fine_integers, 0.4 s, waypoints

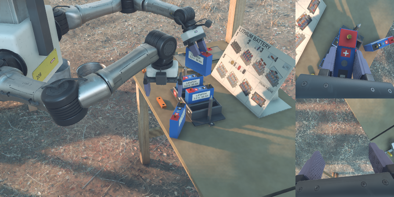R 596 -155 1218, 5 6 -100, 100 6 5, 94. L 680 300 1132, 48 -38 -79, -62 -78 0, 36. Base. Camera 754 -1055 1843, -19 79 -58, 98 21 -3
59633,-15476,121774,-21488,-22837,-1176,9400,67993,30020,113199,26329,-9176,9002,3586,0,0,0

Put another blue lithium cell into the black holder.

59706,-15445,121820,-21489,-22838,-1192,9400,69815,26321,114199,29266,-1925,10069,0,27,-42,-7
